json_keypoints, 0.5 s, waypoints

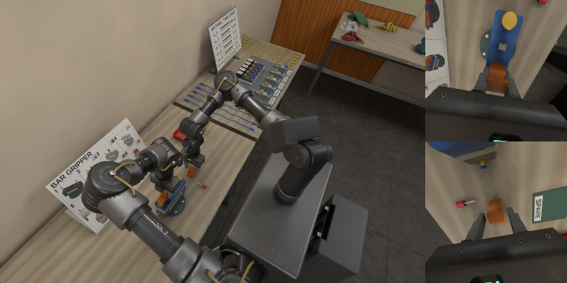R 454 -193 864, 0 0 -100, 100 4 0, 48. L 447 14 952, 0 0 -100, -100 -3 0, 30. Base. Camera 103 384 1886, 27 -59 -76, -86 -50 9
{"right": {"points": [454.4, -192.7, 984.4, 420.4, -194.5, 864.4, 488.3, -191.9, 864.4]}, "left": {"points": [447.0, 13.4, 1072.0, 422.1, 12.9, 952.0, 472.0, 14.6, 952.0]}, "base": [0.0, 0.0, 0.000]}

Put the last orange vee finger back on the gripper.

{"right": {"points": [454.7, -192.6, 955.0, 420.9, -194.4, 835.0, 488.8, -191.9, 835.0]}, "left": {"points": [447.0, 13.4, 1071.6, 426.4, 12.9, 951.5, 468.0, 14.3, 951.6]}}
